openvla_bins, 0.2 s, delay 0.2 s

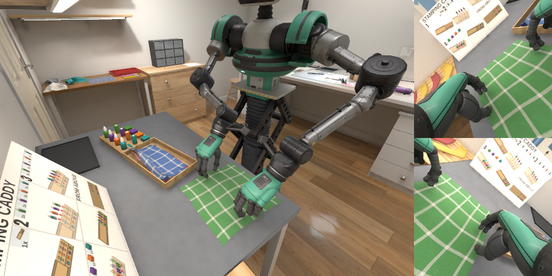R 12 124 722, 4 87 48, -74 35 -57, 35, tips 15 22 124, 24 72 126, 7 72 126, -10 41 66, -22 39 59. L 125 209 574, -2 84 55, 90 -23 38, 35, tips 15 -22 124, 24 -72 126, 7 -72 126, -10 -40 66, -21 -39 60. Base. Camera 512, -2 -85 -52

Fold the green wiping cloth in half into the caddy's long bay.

128 131 129 128 128 128 93 128 128 128 128 128 128 128 128 128 128 128 128 128 128 128 129 131 130 128 128 128 94 128 128 128 128 128 128 128 128 128 128 128 128 128 128 128 128 128 128
